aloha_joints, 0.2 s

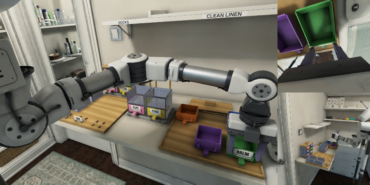R joints 18 96 95 80 83 86 82, 558 -503 54, 0 0 -100, 0 -100 0, 62. Torso joints 656. Base. Camera 89 -408 456, 80 43 -42, 45 -89 -8
[0.309, 1.668, 1.658, 1.400, 1.455, 1.505, 1.439, 0.56, 0.656, 0.000, 0.000, 0.000]

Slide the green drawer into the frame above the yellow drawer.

[0.312, 1.662, 1.667, 1.414, 1.465, 1.495, 1.423, 0.26, 0.656, 0.000, 0.000, 0.000]
